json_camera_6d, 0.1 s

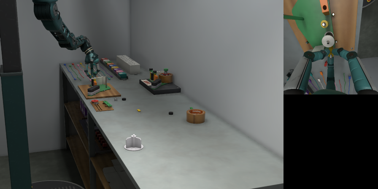R -331 -124 2829, 1 96 29, -93 -10 36, 9, tips 0 -11 152, 11 6 152, -12 7 152. Base. Camera 1526, 0 -96 -27
{"arm": {"position": [-0.331, -0.124, 2.829], "rotation": [-0.375, 0.269, -0.887, -0.927, -0.096, 0.363], "gripper": 0.009, "thumb": [0.000, -0.011, 0.152], "index": [0.011, 0.006, 0.152], "middle": [-0.012, 0.007, 0.152]}, "base": [0.000, 0.000, 0.000]}

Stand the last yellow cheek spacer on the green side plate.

{"arm": {"position": [-0.332, -0.124, 2.828], "rotation": [-0.375, 0.269, -0.887, -0.927, -0.096, 0.363], "gripper": 0.000, "thumb": [-0.001, -0.007, 0.150], "index": [0.005, 0.004, 0.149], "middle": [-0.005, 0.002, 0.148]}, "base": [0.000, 0.000, 0.000]}
